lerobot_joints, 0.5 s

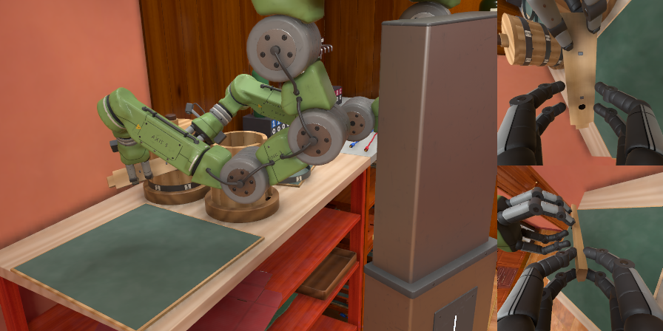R joints -32 -7 69 46 62 -84 110, 498 237 236, 14 78 -61, 63 -55 -55, 6, tips 19 -10 146, 18 12 146, -18 11 146, -18 -11 146. L joints 36 -22 66 76 79 -121 -3, 522 327 231, 57 -33 -75, -71 25 -66, 43, tips 19 28 146, 18 -30 147, -18 -30 146, -18 30 146. Torso joints 822. Base. Camera -606 755 643, 78 -53 -34, -57 -82 -5
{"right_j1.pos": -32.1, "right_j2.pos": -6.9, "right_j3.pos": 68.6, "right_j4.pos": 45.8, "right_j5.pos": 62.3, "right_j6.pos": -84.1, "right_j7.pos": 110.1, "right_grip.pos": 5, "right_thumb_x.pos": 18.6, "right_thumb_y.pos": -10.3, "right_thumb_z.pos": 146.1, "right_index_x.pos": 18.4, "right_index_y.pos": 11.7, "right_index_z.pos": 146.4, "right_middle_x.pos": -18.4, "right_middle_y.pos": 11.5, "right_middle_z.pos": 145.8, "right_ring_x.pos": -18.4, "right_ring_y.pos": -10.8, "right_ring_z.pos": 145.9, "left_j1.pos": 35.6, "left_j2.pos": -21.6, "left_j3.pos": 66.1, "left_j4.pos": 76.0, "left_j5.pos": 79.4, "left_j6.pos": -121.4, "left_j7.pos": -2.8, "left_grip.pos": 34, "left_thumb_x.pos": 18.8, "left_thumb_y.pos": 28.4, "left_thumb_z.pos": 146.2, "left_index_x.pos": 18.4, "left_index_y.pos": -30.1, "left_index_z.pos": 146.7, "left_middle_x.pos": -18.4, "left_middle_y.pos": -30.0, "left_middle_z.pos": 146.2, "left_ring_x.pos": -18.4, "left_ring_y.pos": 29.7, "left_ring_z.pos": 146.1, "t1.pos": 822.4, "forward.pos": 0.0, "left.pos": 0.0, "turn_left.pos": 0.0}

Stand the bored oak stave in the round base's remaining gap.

{"right_j1.pos": -35.7, "right_j2.pos": -25.6, "right_j3.pos": 84.4, "right_j4.pos": 63.8, "right_j5.pos": 47.9, "right_j6.pos": -117.6, "right_j7.pos": 96.6, "right_grip.pos": 0, "right_thumb_x.pos": 18.4, "right_thumb_y.pos": 13.5, "right_thumb_z.pos": 132.4, "right_index_x.pos": 18.4, "right_index_y.pos": -24.7, "right_index_z.pos": 123.4, "right_middle_x.pos": -18.4, "right_middle_y.pos": -22.5, "right_middle_z.pos": 124.2, "right_ring_x.pos": -18.4, "right_ring_y.pos": 23.3, "right_ring_z.pos": 124.7, "left_j1.pos": 35.6, "left_j2.pos": -18.9, "left_j3.pos": 66.3, "left_j4.pos": 74.8, "left_j5.pos": 76.3, "left_j6.pos": -128.9, "left_j7.pos": -8.4, "left_grip.pos": 41, "left_thumb_x.pos": 18.8, "left_thumb_y.pos": 33.4, "left_thumb_z.pos": 146.2, "left_index_x.pos": 18.4, "left_index_y.pos": -33.8, "left_index_z.pos": 146.5, "left_middle_x.pos": -18.4, "left_middle_y.pos": -33.1, "left_middle_z.pos": 146.2, "left_ring_x.pos": -18.4, "left_ring_y.pos": 33.6, "left_ring_z.pos": 146.1, "t1.pos": 821.3, "forward.pos": 0.1, "left.pos": 0.0, "turn_left.pos": 0.0}
